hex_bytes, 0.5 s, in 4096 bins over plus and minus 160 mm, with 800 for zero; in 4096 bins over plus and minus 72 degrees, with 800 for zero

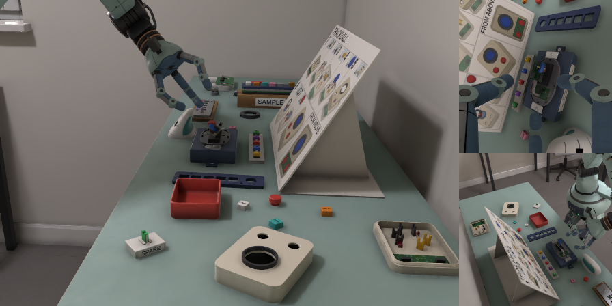R -71 257 1031, 63 63 -44, -61 76 22, 66, tips 0 -41 147, 35 20 146, -36 21 146. Base. Camera 375, 1 35 94, 100 -2 0

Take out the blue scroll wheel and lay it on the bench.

9238208ED99A6D22D98A3800800800800800800800800800800800800
